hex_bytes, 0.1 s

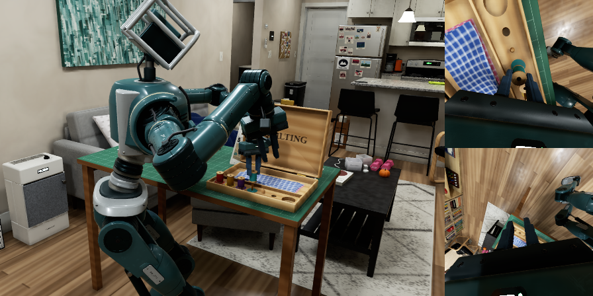R 138 295 911, 26 94 20, -94 30 -19, 22. L 137 491 1298, 4 100 -9, -88 -1 -47, 28. Base. Camera 594, 1 29 96, 100 -3 0

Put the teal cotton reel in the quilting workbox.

800800800800800800CD77FB80583B800800800D49800800800
